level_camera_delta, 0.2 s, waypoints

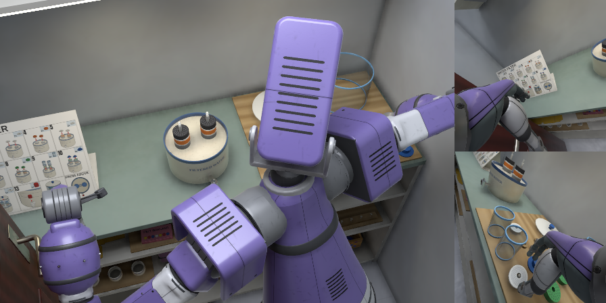R 353 1232 973, -2 100 1, -75 -2 66, 56, tips 15 11 125, 24 82 126, 6 82 126, -10 40 66. L -409 995 605, 0 100 0, 61 0 -80, 96, tips 15 12 123, 21 -106 124, 4 -106 125, -13 -107 122. Base. Camera 1307, -2 78 63, 100 3 0

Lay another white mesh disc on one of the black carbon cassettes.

R500508499500500499499t500500500i500500500m500501500r500500500 L500500500500500500500 B500500500
